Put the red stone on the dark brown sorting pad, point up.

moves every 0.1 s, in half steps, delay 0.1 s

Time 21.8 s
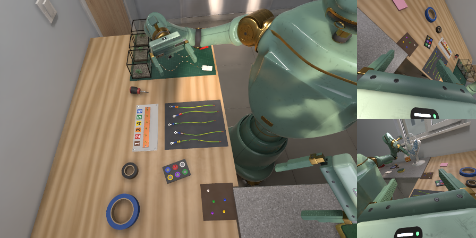C562 R492608353541507409409504459110e513649440 L555614259432573499456460580110e637618223

hold
R501494502 L501494502e506486501
R501480502e502474509 L501480502e521460501
R504462502e504452515 L504462502e529438505
R505450503498500501500e504440515 L505448503498500501500e528430506
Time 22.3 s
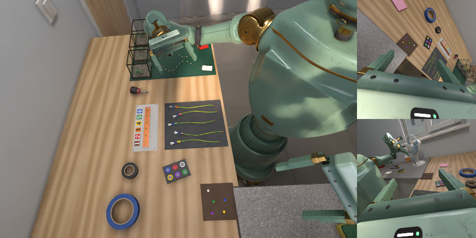C562 R492605353541507409409504459110e513647441 L555611259432573499456460580110e639614223

R502444503e500436513 L504442502e521430507
R500448500e500440510 L500448500e515438506
R499456498e501446507 L499456498e513448507
R500460500e502450506 L502460499e513454507
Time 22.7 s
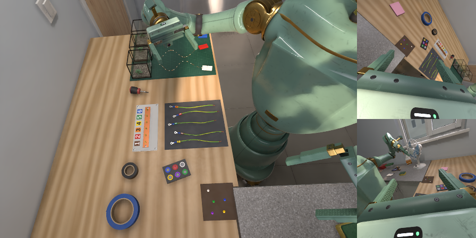C562 R493594354541507409409503459110e513634444 L556600260432573499456460581110e643599225

R500460500e502450506 L502460499e511454507
R500462500e503448508 L500462500e511454507
R499474498502500499500e506454508 L497474500e513460507
Re505474506 L499490498502500499500e511478504
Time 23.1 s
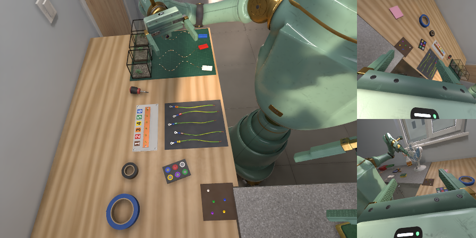C562 R493586354541507409409503459110e514623445 L555592259432573499456460581110e645589226

hold
hold
hold
hold
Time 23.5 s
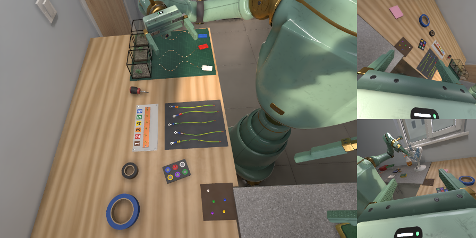C562 R492586353541507409409504459110e515620446 L555592259432574499456460580110e647587226

R499508486504504502460
R495522465508510501460
R493540447512514503461
R493550437515516503500
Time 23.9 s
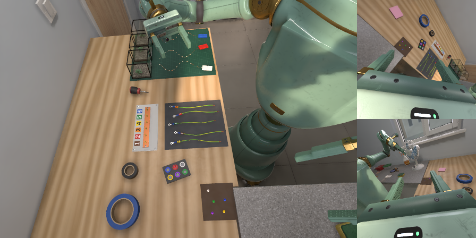C562 R492589349537511408407505463070e514619446 L555592259432573499456460580110e647587226

R492562429515516503500
R491570428515516503500
R491576428517518502500
R491578431517518502500
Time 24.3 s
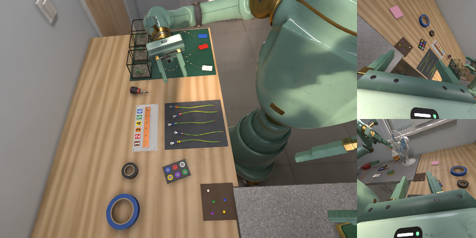C562 R490602333526522406403506475050e511620442 L555592259432573499456460580110e647587226

R492580432515518503500
R492582435515518503500e490526459
R493582437515516503500e492530455
R494584438517516505500e495530453
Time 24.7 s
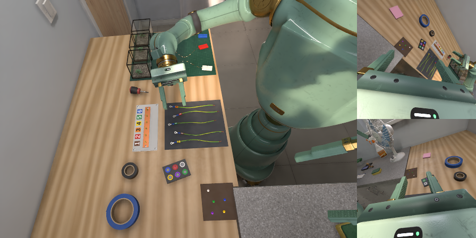C562 R488619319514533407401507487050e509624435 L555592259432574499456460580110e647587226

R493586439518518503500
R492586442517518502500
R492588442515518503500
R491588443515518503500
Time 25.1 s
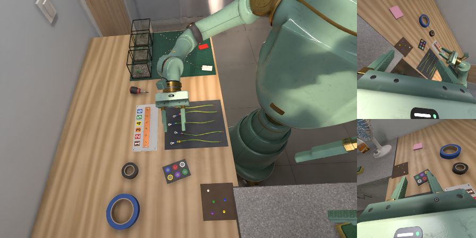C562 R486637306503543410400505499050e508630424 L555592259432573499456460580110e647587226

R490586446517518502500
R492582448518518503500
R492572458517518505500
R492558468515516503500
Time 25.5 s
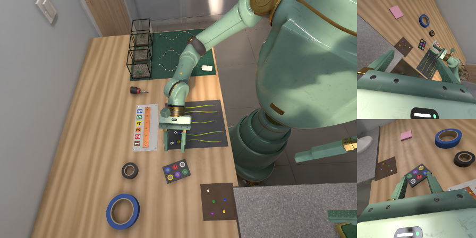C562 R484655295491553416401503512050e510637411 L555592259432574499456460580110e647587226

R494542477512514503500
R496526485510510503500
R498514494506506501500
hold
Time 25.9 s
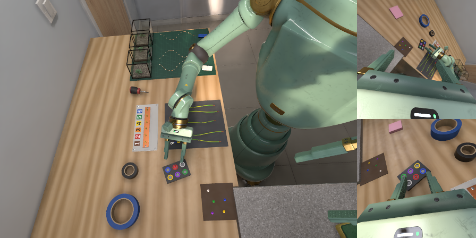C562 R483663290483560421402500521050e511640403 L555592259432573499456460580110e647587226

hold
hold
R488510492500500497500
R479520483
R482520487
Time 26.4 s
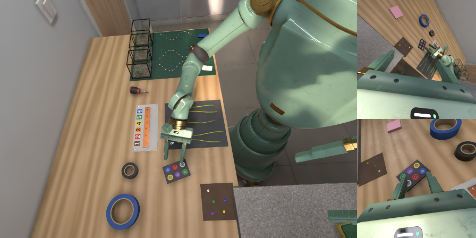C562 R482664289483560422402500521050e511640402 L555592259432573499456460580110e647587226

R491516495499500498500
R496510498
R500508500
hold
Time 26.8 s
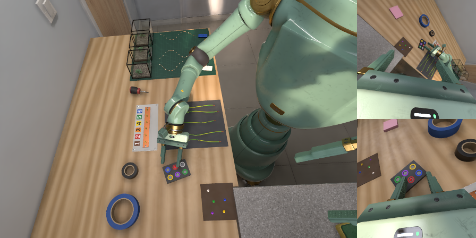C562 R479668287484560422402502521050e512640399 L555592259432573499456460580110e647587226

hold
hold
hold
hold
R501498502
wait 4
R500500500
hold
hold
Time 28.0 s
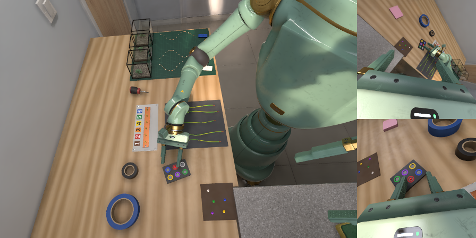C562 R479668287484560422402502521050e512640399 L555592259432573499456460580110e647587226

R501500502
R501502502
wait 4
R500500500
hold
hold
hold
R501500502
R501502502
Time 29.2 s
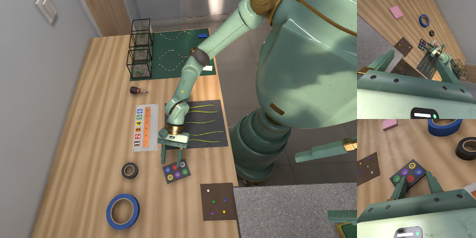C562 R479669287484560422402502521050e512640399 L555592259432573499456460580110e647587226

hold
hold
hold
R502500499
hold
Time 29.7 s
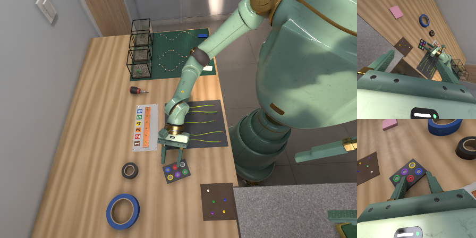C562 R479669287484560422402502521050e512641399 L555592259432573499456460580110e647587226

R500500500
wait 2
R500496497
R501494492
R500494487
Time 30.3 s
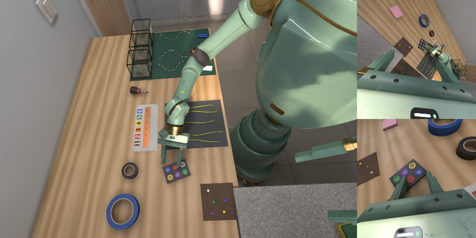C562 R479669287484560421402502521050e512641399 L555592259432573499456460580110e647587226

R498498488
hold
hold
hold
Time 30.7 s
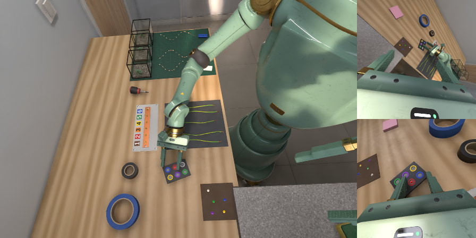C562 R479669285484560422402502521050e512640397 L555592259432573499456460580110e647587226

R497500500
R494500499
R493500501
R494500502
R495500504
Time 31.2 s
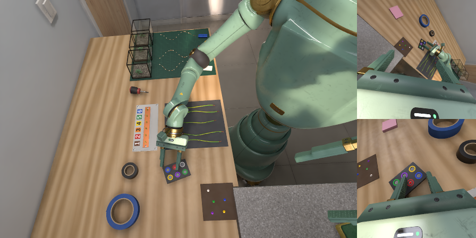C562 R478669285484560422402502521050e512640396 L555592259432573499456460580110e647587226

R497500502
hold
R497502500
hold
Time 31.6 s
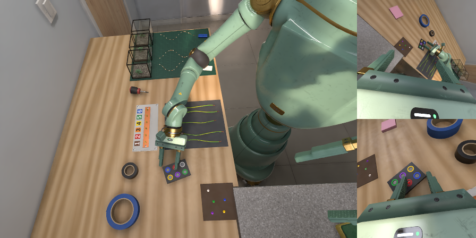C562 R477669285484560421402502521050e512640396 L555592259432573499456460580110e647587226

R498502501
R498498501
hold
R498498501
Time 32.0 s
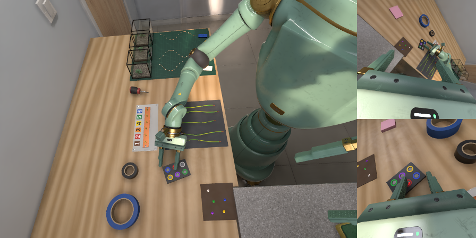C562 R477669285484560422402502521050e511640396 L555592259432573499456460580110e647587226

hold
hold
hold
R500498503
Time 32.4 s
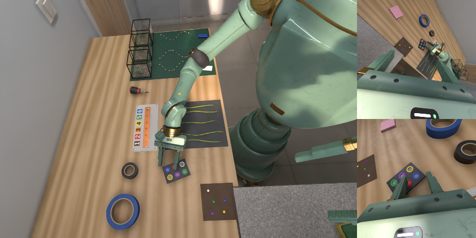C562 R476669285484560422402502521050e511640396 L555592259432573499456460580110e647587226

R499498506
R502494506
R507492502
R522494495501500502500
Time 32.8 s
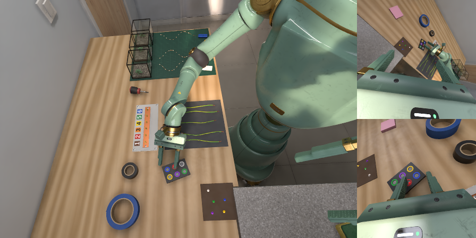C562 R477668286484560421402502521050e511639397 L555592259432573499456460580110e647587226

R537496491501500504500
R528496493
hold
R503500500
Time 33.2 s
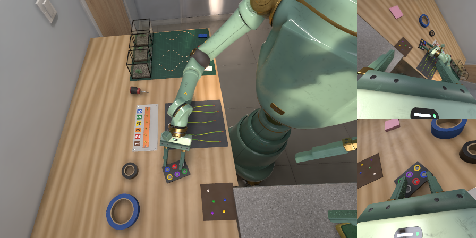C562 R482668285483560422402500521050e513641397 L555592259432573499456460580110e647587226

hold
R501500502500500500462
R501504502
R500508503
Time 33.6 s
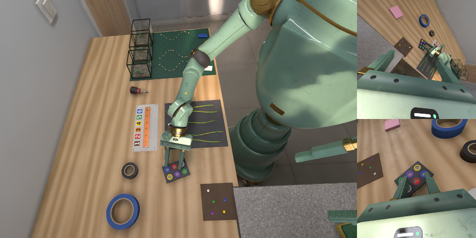C562 R482668285483560422402500521026e513641397 L555592259432573499456460580110e647587226

hold
hold
hold
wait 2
R501500502
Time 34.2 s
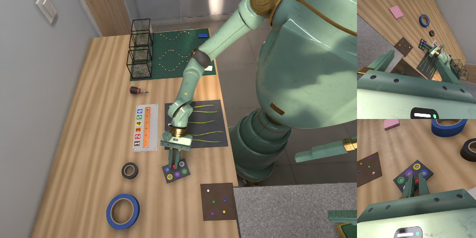C562 R482669285483560422402500521012e513641397 L555592259432573499456460580110e647587226

hold
R503500500
hold
hold
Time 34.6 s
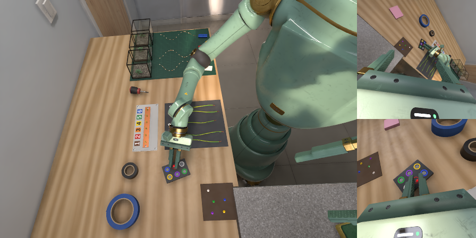C562 R482669285483560422402500521012e513641397 L555592259432573499456460580110e647587226

hold
R500500500500500500495
hold
hold
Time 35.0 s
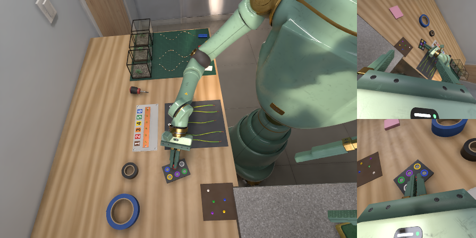C562 R482669285483560422402500521005e513641397 L555592259432573499456460580110e647587226

R500500500500500500497
hold
R500500500500500500503
hold
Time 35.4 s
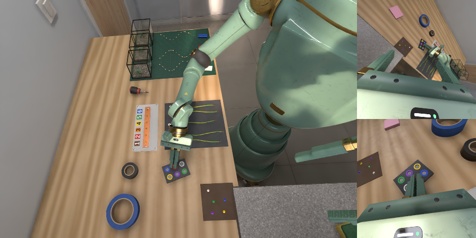C562 R482669285483560422402500521004e513641397 L555592259432573499456460580110e647587226

hold
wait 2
R504490499502496496500
R510478497502490493500
R527464486504486492500
